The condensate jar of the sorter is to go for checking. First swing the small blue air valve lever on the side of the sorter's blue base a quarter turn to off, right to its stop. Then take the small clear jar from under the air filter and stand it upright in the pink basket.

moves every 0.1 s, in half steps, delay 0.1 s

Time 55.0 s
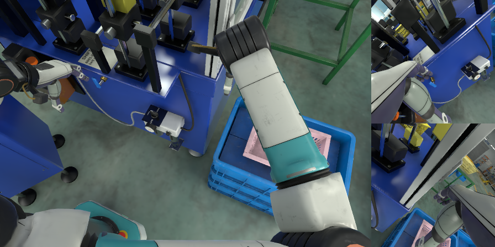C563 R526619346500600500541500591093t515490622i521603619m504605623r487605619l472601598e533577243 L415637346500600500459500409093t515510622i521397619m504395623r487394619l472399598e344632287

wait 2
R500498500i501500500r500493502l500498501
Ri502500500m501500500r500464501l501481507
Rm502500500r501442485l504457503
Rm502500500r503439464l509439482
Ri501500500r504461461l509451468
Rr503483472l507474470
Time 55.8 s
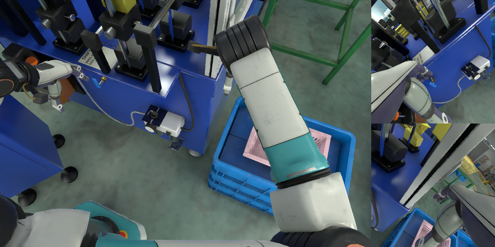C563 R526619346500600500541500591093t515490622i523603619m506605623r488548608l475559602e533577243 L415637346500600500459500409093t515510622i521397619m504395623r487394619l472399598e345632287

Rl503493484
Rr500499495
Rr500499498l501499497
Rr500500498 Li501500500r500508502l500502501
Li502500500m501500500r500536501l501519507
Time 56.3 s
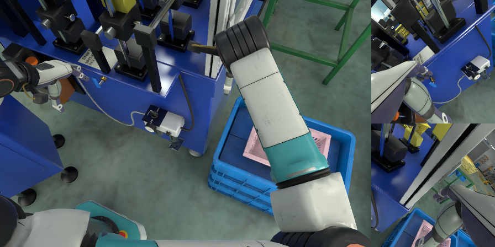C563 R526619346500600500541500591093t515490622i524603619m506605623r491531579l481532572e533577243 L415637346500600500459500409093t515510622i521397619m504395623r487395619l472399598e345632287

Lm502500500r501558485l504543503
Lr503561465l509561482
Li501500500r504539462l509549468
Lr503517472
Lr501503489l503507484
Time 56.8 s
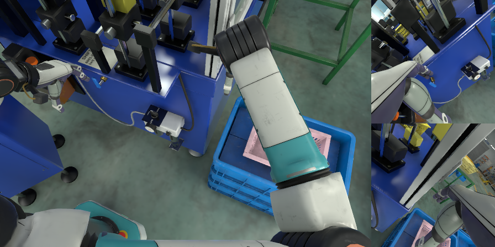C563 R526619346500600500541500591093t515490622i524603619m506605623r491532578l482532571e533577243 L415637346500600500459500409093t515510622i524397619m506395623r491466588l480464582e345632287

Lr500501495
L496510494497496497500r500501497l501501497
L494528484494490493500r500501497
L491540481491488485500
L489544484489486475500
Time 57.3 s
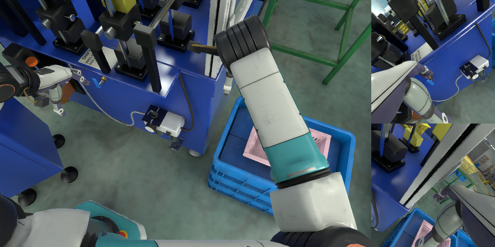C563 R526619346500600500541500591093t515490622i524603619m506605623r491532578l482532571e533577243 L415641344504600497463499407093t515510622i524397619m506395623r491468579l481468571e343631283

L489542491490486469500
L489538495492486468500
L487534499498488466500
L487530501500488465500
L488530503502488466500
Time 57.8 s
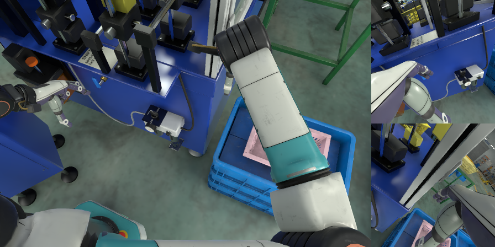C563 R526619346500600500541500591093t515490622i524603619m506605623r491532578l482532571e533577243 L413652342533594493474501403093t515510622i524397619m506395623r491468579l481468571e333626268

L487530505507488466500
L486528507508486467500
L487528510510486467500
L488528512513486466500
L487528514516486468500
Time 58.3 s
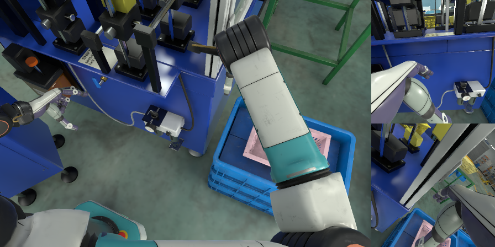C563 R526619346500600500541500591093t515490622i524603619m506605623r491532578l482532571e533577243 L410659345561579504489514402093t515510622i524397619m506395623r491468579l481468571e325619257

L488526517518486471500
L489526519519484473500
L490526522520484474500
L493526525522484475500
L494528532521482477500
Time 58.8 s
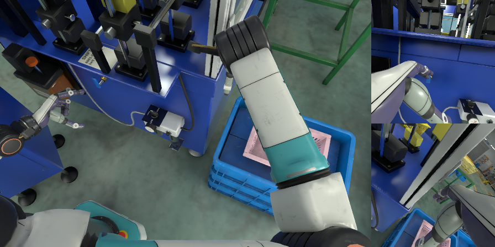C563 R526618346500600500541500591093t515490622i524603619m506605623r491532578l482532571e533577243 L408666351577558526508532405093t515510622i524397619m506395623r491468579l481468571e327619254

L496530538522480479500
L499530546522478481500
L502530554521478483500
L507526553515480487500
L508520545508486492500
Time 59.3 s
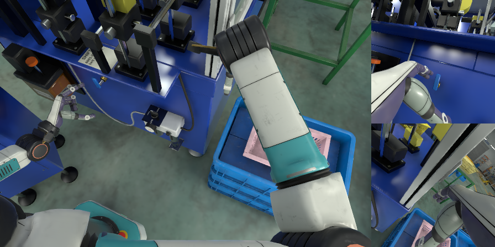C563 R526619346500600500541500591093t515490622i524603619m506605623r491532578l482532571e533577243 L407674364579536550532546417093t515510622i524397619m506395623r491468579l481468571e340627261

L507512529503492497500
hold
hold
hold
hold
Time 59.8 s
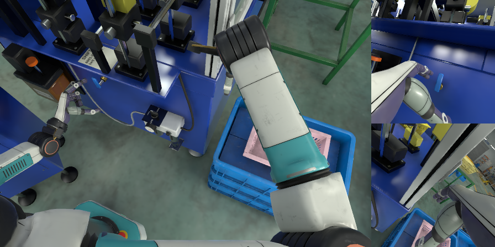C563 R526619346500600500541500591093t515490622i524603619m506605623r491532578l482532571e533577243 L408676369577533555537547420093t515510622i524397619m506395623r491468579l481468571e347630266

R500520491504500506500t500501500 L509502515500498500500
R499540482508498512500t500507502i500498501m500497501r500499498l501500499 L521504527
R498562475510498517500t500501500i500499500m500499500r500500499l501500500 L528500526
R494574473514498524500t500504500i500496501m500496500 L529498513
R492582470516498527500 L530494500
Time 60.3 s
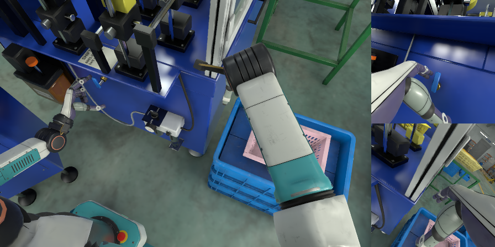C563 R525629343490599506540499592093t515493623i524602620m506603623r491531578l482532570e533577237 L413676374576533556538547420093t515510622i524397619m506395623r491468579l481468571e351631269

R490586469517502525500i500497501m500496500 L530492492
R483588470517504525500t500503500i500500501m500496500 L530490487
R480588471519506526500t500503500i500499501m500496500 L531492485
R477586472518508523500t500504500i500497501m500496500 L531496485499500502500
R472586474516512523500t500503500i500496501m500496500 L529500484e513500495
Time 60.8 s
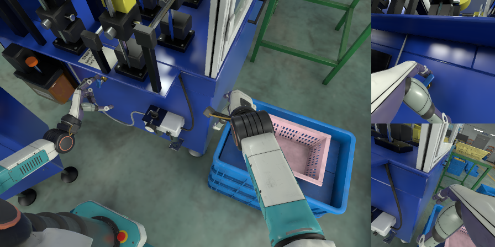C563 R520652335466592522543494590085t515498622i524599621m506597623r491532578l482532570e530580227 L421675371576533556538547420093t515510622i523395618m506395623r491468579l481468571e357631268

R467586476517514521500t500504500i500495501m500496500 L526508485i501503501e504502506
R465584480516516518500i500496501m500496500 L525516489e502504514
R462582483514520517500t500503500m500496500 L519520491i500503501
R460582487513522515500t500503500i500496501m500496500 L514522493
R457584488510524511500t500503500i500496501m500495500 L506522496i500499500m500504501
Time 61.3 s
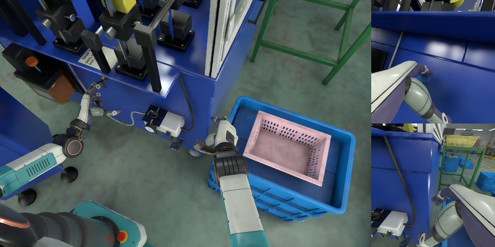C563 R510675330455580540558491581075t515502622i524593622m506591623r491532578l482532570e518598221 L427678368576533556538547421093t515510622i524398619m507392622r491468579l481468571e359632269

R456584491509526510500t500505500i500495501m500495500 L503520499
R455582497507528510500t500503500i500496501m500495500 L500512500m499505501
R455582504505530509500t500503500i500497500m500495500 L496504498
R455582508504530506500t500503500 L493484490m497504501
R456582511502530505500t500503500i500497500 L487470479m497504501
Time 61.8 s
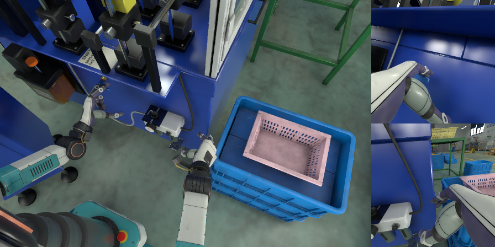C563 R498697330460572557577493563063t515507622i524586623m506584623r491532578l482532570e488621219 L428680368576533556538547420093t515510622i524396619m508394623r491468579l481468571e360632271

R460580517499530506500t500503500i500497500 L477472463m498503501
R463580523499530506500t500504500i500497500 L467484450m500499500
R467574525499526506500t500505499i500498500m500496499 L464494444
R472562525499522506500t500500499i500501500m501500500 L464496444m501498499
R482546520498516504500t500501500i500499500m500499500 L470498454
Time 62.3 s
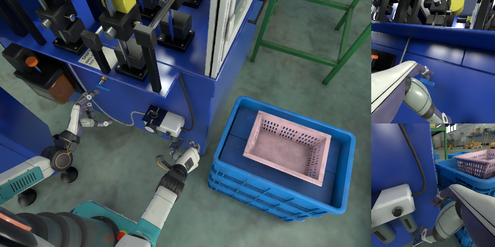C563 R489719335471570566591498542053t515513622i524583623m506581623r491532578l482532570e460633235 L420676356576534556538547420093t515510622i524396619m506396623r491468579l481468571e353629259

R489530515499510502500t500499500i500499500m500502500 L477498463
R496516509499506502500i500499500 L487498479m500499500
hold
hold
hold
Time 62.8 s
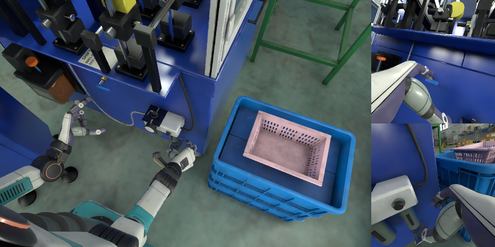C563 R487725338475569567594500535055t515513622i524582623m506583623r491532578l482532570e456634246 L416675349576533556538547420093t515510622i524396619m506395623r491468579l481468571e349626253

L500502500
R499508497e501508498 L500510500e499508502
R499524497e503522499 L498524499e498520504
R499540497e503536499 L498538499e498532504
R499548497e505542504 L500548500e499540506
R501554498e509542509 L501552498e500542511
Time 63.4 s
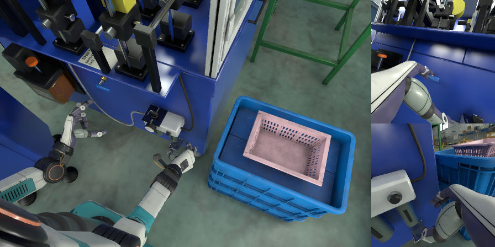C563 R486730338475570567594500535055t515512622i524582623m506583623r491532578l482532570e456638246 L416681349576534556538547420093t515510622i524396619m506395623r491468579l481468571e349630254

R500550500e508542508 L500550500500500500500e499540508
R500542500e501542498 L500542500e498538504
R500540500e497542497 L500540500e499538502
R500540500e499542497 L501540498e499538502
R500540500e499542497 L500538500e498538504
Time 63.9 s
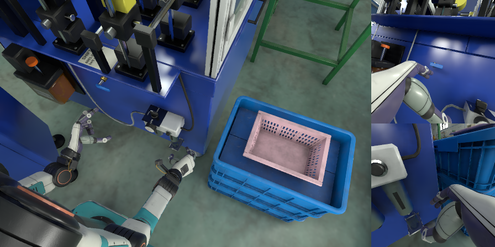C563 R486743337475569567594500535055t515512622i524582623m506583623r491532578l482532570e457650247 L416694349576534556538547420093t515510622i524396619m506395623r491468579l481468571e348641256

R500538500e501542498 L500538500e498538505
R501532503e497540492 L499534502e498536504
R503518503e492536488 L501520503e496530498
R501504503e493518490
Re498504499 L500498500
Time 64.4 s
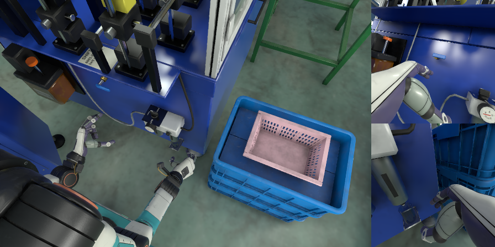C563 R487752338475570567594500535055t515512622i524582623m506583623r491532578l482532570e457661245 L416703349576534556538547420093t515510622i524396619m506395623r491468579l481468571e348651257

hold
R500502500
hold
R498500505
R492502523
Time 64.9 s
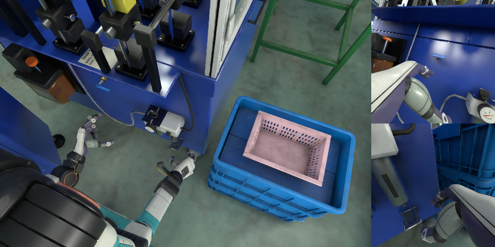C563 R487752338475569567594500535055t515512622i524582623m506583623r491532578l482532570e456661245 L416703349576534556538547420093t515510622i524396619m506395623r491468579l481468571e348651256

R487504540
R481506546500498500500
R481504546
R483502543
R486500537t500502500i500499500m500498500
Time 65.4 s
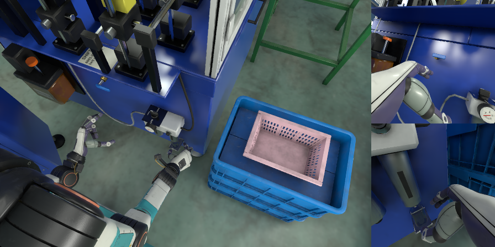C563 R483753348474569567593500536055t515512622i524582623m506583623r491532578l482532570e455661255 L416703349576534556538547420093t515510622i524396619m506395623r491468579l481468571e348651257

R488500532t500504500i500496500m500495500
R490500526
Rt500503500i500496500m500495500
R499500502i500496500m500495500
Rt499502500i500495500m500495500
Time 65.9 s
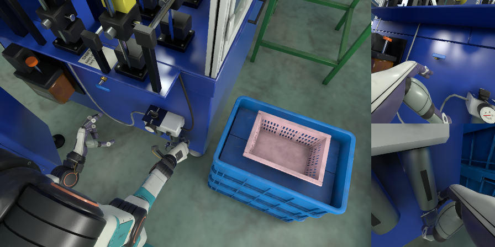C563 R480753355474569567593500536047t516516622i524578623m506578623r491532578l482532570e454661263 L416703349576534556538547420093t515510622i524396619m506395623r491468579l481468571e348651257

Ri500495500m500495500
Rt500503500i500494500m500495500
Rt500503500i500494500m500495500
Rt500504500i500494500m500495500
Rt500504500i500494500m500495500
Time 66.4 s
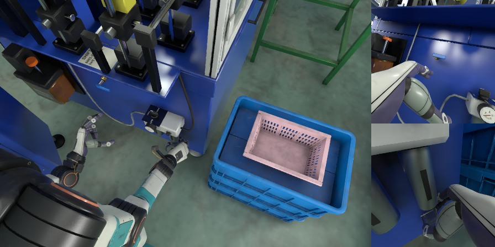C563 R480753355474569567593500536036t515519622i524570623m506570623r491532578l482532570e454661263 L416703349576534556538547420093t515510622i524396619m506395623r491468579l481468571e348651257

Rt500501500i500494500m501500500
Rt500502500i500498500m500499500
Rt501512497i499494498m500495498r500499498l501500499
R498498499t502522495i499491498m499490497r500499496l501499496
R500494500t502525493i498488497m499489496l502499496
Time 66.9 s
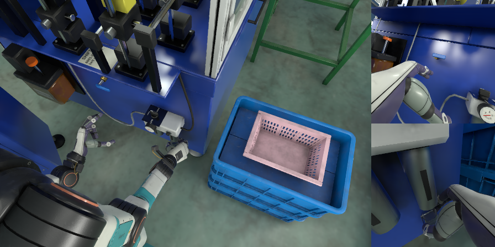C563 R480753355474569567593500536032t515520622i524566623m506567623r491531578l482532570e454661263 L416703349576534556538547420093t515510622i524396619m506395623r491468579l481468571e348651257

R500490500r500499496l502499496e499502488
R500492500t502524493i498486497m500488496r500499496l502500496e502502490
Rr500499496l501499496
Rt502524492r500499496l501499496
Ri498487497r500499496l501499496
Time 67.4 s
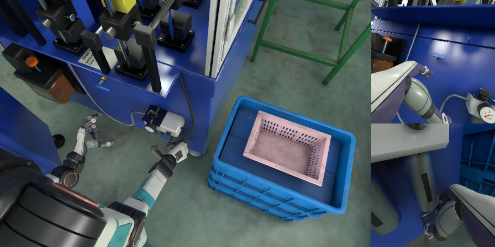C563 R480752355474569567593500536029t515521622i524565623m506566623r492530572l484531563e454661261 L416703349576534556538547420093t515510622i524396619m506395623r491468579l481468571e348651257

R502498496
R508498482r500499496
R514500464
R517500453r500500496l500501499
R516490450
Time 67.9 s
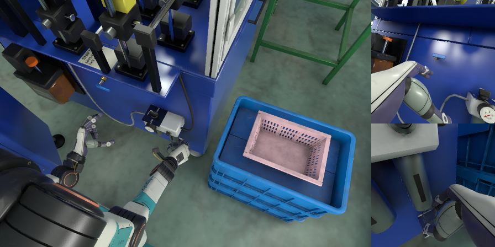C563 R482752351474570567593500536029t515521622i524565623m506566623r492528568l484530559e454661257 L416703349576534556538547420093t515510622i524396619m506395623r491468579l481468571e348651257

R515464447500498500500
R511436446498498499500r500500497l500501499
R513416447
R516408450
R521406453499500497500e464478429
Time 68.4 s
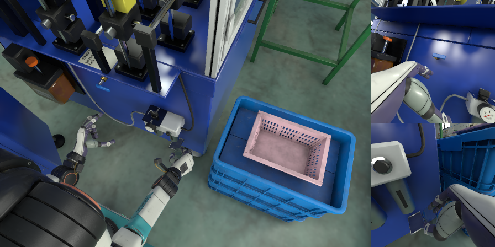C563 R486740337474570566593500537029t515521622i523565623m506566623r492529565l483531556e447660237 L416703349576534556538547420093t515510622i524396619m506395623r491468579l481468571e348651257

R524406456e478478436
R531406461500502500500e488478444
R537406466500502500500e494482454
R544408471500502500500e506486461
R548412476e531488459
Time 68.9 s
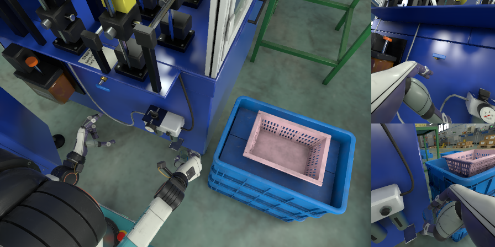C563 R493714325475572565593500536029t515521622i523565623m506566623r492529565l483531556e440654221 L416703349576534556538547420093t515510622i524396619m506395623r491468579l481468571e348651257

R557414480500500500500e565486452
R566418484498500499500e594484452
R576426492e599484465
R581434499500502500500e592488484
R588442504e589490498
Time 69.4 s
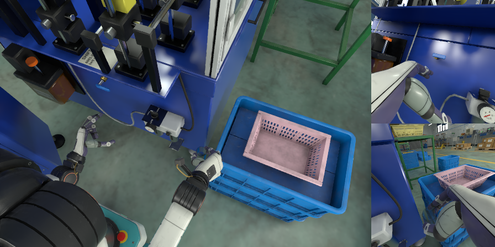C563 R510692320476573565594500535029t515521622i523565623m506566623r492529565l483531556e458650210 L416703349576534556538547420093t515510622i524396619m506395623r491468579l481468571e348651257

R593450507498500499500
R598460511
R600468516
R603478520
R603486520499500497500
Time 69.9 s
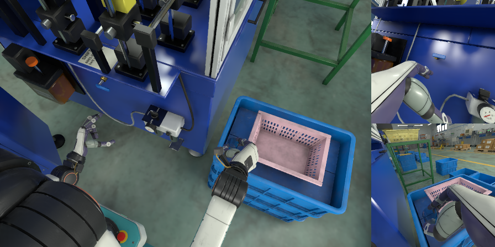C563 R536679323476573564594500535029t515521622i523565623m506566623r492529565l483531556e483646212 L416703349576534556538547420093t515510622i524396619m506395623r491468579l481468571e348651257

R603492520
R602498521498500499500
R604504522
R603508520498500499500
R598510515
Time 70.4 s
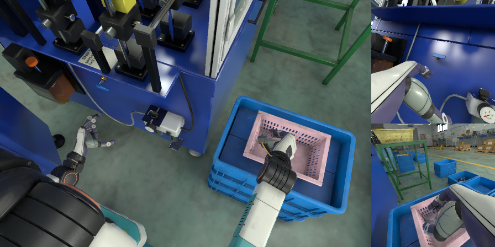C563 R564678330476574563593500536029t515521622i523565623m506566623r492529565l483531556e506639223 L416703349576534556538547420093t515510622i524396619m506395623r491468579l481468571e348651256

R589512511
R571512508
R548510506
R523504502t504525492r500500498
hold
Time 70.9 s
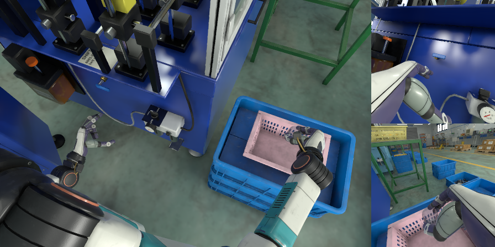C563 R585681333476574563593500536029t515521622i523565623m506566623r492529565l483531556e518633236 L416703349576534556538547420093t515510622i524396619m506395623r491468579l481468571e348651256

hold
hold
L500500500
hold
R499516502498500499500
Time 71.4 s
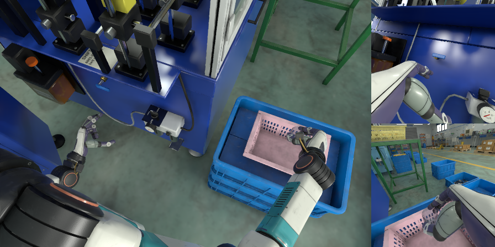C563 R586681333476574563594500535029t516521622i523565623m506566623r492529564l483531556e518633236 L417703349576534556538547420093t515510622i524396619m506395623r491468579l481468571e348651257

R499538502
R498554504
R497560501t501525492m500490496
R498560499
R501554498
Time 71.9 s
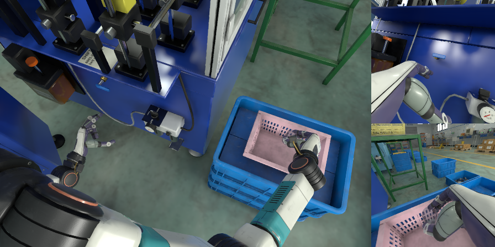C563 R586692334476575562593500536029t516521622i523565623m506566623r492529564l483531556e516636241 L416703349576534556538547420093t515510622i524396619m506395623r491468579l481468571e348651257

R500546500
R500540500
R500534500
R500528500
R501524498
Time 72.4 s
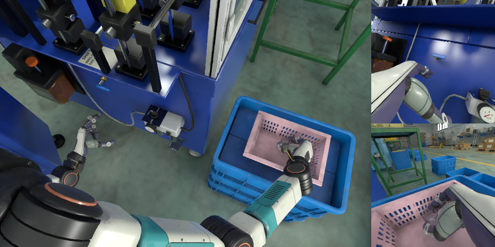C563 R586704334476574562593500536029t514521622i523565623m507566623r492529564l483531556e513640250 L417703349576534556538547420093t515510622i524396619m506395623r491468579l481468571e348651257

R500520500
R500512500
hold
hold
R498504499t502517496i499491498m499493498r500500499
